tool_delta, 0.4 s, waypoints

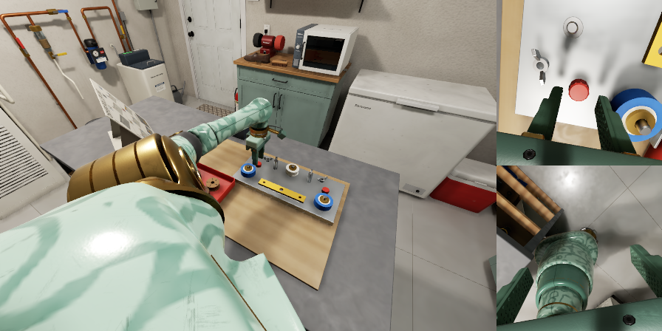R 368 411 -94, 0 100 0, 44 0 -90, 110. L 39 520 608, 1 100 -1, -51 0 -86, 38. Base. Head 64 42. Camera 574, 0 68 74, 100 0 0

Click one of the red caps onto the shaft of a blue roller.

R500500500 L501500502500499500497 B500500500
